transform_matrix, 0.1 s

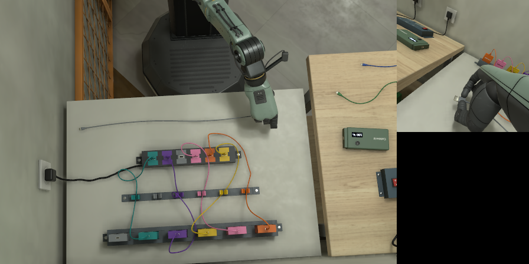R 499 198 887, 10 23 -97, 99 6 12, 2, tips 23 40 129, 25 68 131, 8 54 76, -14 51 67. Base. Camera 819 -61 2269, -20 2 -98, 6 100 0
matrix: -0.087 0.991 0.099 0.499 0.971 0.062 0.233 0.198 0.224 0.116 -0.968 0.887; gripper: 0.002; thumb: 0.023 0.040 0.129; index: 0.025 0.068 0.131; middle: 0.008 0.054 0.076; ring: -0.014 0.051 0.067
base: 0.000 0.000 0.000

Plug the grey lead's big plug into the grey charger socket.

matrix: -0.179 0.955 0.237 0.496 0.983 0.183 0.006 0.195 -0.037 0.234 -0.972 0.910; gripper: 0.000; thumb: 0.023 0.045 0.126; index: 0.026 0.062 0.128; middle: 0.008 0.053 0.076; ring: -0.014 0.051 0.068
